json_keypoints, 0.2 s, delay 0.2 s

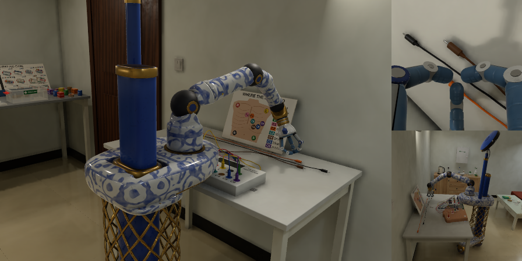R 646 -164 62, -3 -50 -86, 3 86 -50, 12, tips 0 -14 132, 12 7 133, -12 7 133. Base. Camera -813 -894 614, 69 66 -28, 70 -72 3
{"arm": {"points": [649.6, -103.9, 165.2, 645.5, -178.1, 69.6, 646.6, -150.2, 53.4], "thumb": [0.0, -13.9, 132.4], "index": [12.3, 7.3, 132.7], "middle": [-12.2, 7.1, 132.6]}, "base": [0.0, 0.0, 0.000]}

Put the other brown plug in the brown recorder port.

{"arm": {"points": [651.3, -105.8, 160.4, 652.2, -181.1, 65.6, 652.3, -153.5, 49.1], "thumb": [0.0, -14.2, 132.2], "index": [11.6, 7.1, 132.0], "middle": [-11.6, 6.9, 132.2]}, "base": [0.0, -0.2, 0.000]}
